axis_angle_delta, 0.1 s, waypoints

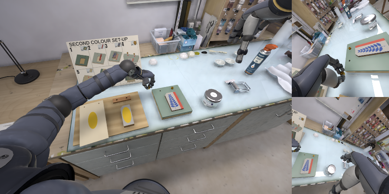R 537 -150 422, 0 0 -100, 100 0 0, 96, tips 15 -12 123, 21 106 124, 4 106 125, -13 107 122, -28 104 102. L 628 139 86, 5 -5 -100, -85 52 -7, 8, tips 15 -37 124, 24 -60 125, 6 -59 124, -10 -43 56, -22 -42 51. Base. Camera 124 20 619, 61 16 -77, 26 -97 0

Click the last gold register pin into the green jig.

right position: 0.0 0.0 0.0
left position: 1.1 -2.0 -0.4; rotation: -0.08 -0.13 0.99 5.1; gripper: 0.0; thumb: 0.1 -1.1 -0.4; index: -0.1 0.6 -0.2; middle: 0.0 0.5 -0.2; ring: 0.1 0.1 0.2; little: 0.1 0.1 0.1
base: 0.0 0.0 0.0
